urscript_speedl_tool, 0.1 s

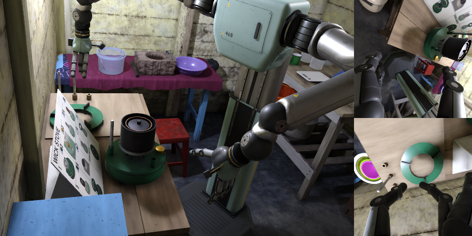R -334 601 1308, 0 100 -2, 9 -2 -100, 26, tips 0 -22 145, 23 103 129, 0 21 147, -23 101 130. L 174 622 720, -36 84 42, -54 -55 64, 126, tips 0 76 145, 23 -74 146, 0 -74 147, -23 -74 146. Base. Camera 846, 7 52 85, 99 -14 0

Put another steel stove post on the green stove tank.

speedl(in_tool([-0.083, -0.222, 0.039, 0.02, 0.02, -0.39]), a=5) # right
rq_move(202) # right
set_thumb([0.000, 0.000, 0.000]) # right
set_index([0.000, 0.000, 0.000]) # right
set_middle([0.000, 0.000, 0.000]) # right
set_ring([0.000, 0.000, 0.000]) # right
speedl(in_tool([0.000, 0.000, 0.000, 0.00, 0.00, 0.00]), a=5) # left
rq_move(0) # left
set_thumb([0.000, 0.000, 0.000]) # left
set_index([0.000, 0.000, 0.000]) # left
set_middle([0.000, 0.000, 0.000]) # left
set_ring([0.000, 0.000, 0.000]) # left
set_base([0.000, 0.000, 0.00])
